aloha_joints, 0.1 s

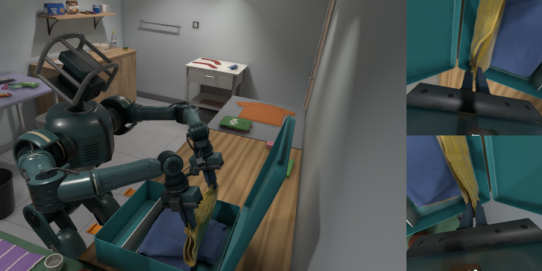R joints 108 37 -97 84 -91 80 -43, 589 -193 1014, 36 2 -93, 93 0 36, 8. L joints 100 13 -85 73 -100 89 -30, 584 25 1011, 35 -2 -94, -94 0 -35, 8. Torso joints 322. Base. Camera 812 -827 1646, -28 85 -45, 93 35 9
[1.743, 0.225, -1.476, 1.278, -1.750, 1.548, -0.526, 0.07, 1.882, 0.653, -1.689, 1.472, -1.583, 1.399, -0.753, 0.07, 0.322, 0.000, 0.000, 0.000]

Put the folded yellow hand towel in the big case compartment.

[1.700, 0.235, -1.502, 1.298, -1.795, 1.492, -0.509, 0.04, 1.838, 0.657, -1.704, 1.481, -1.625, 1.345, -0.739, 0.04, 0.323, 0.000, 0.000, 0.000]
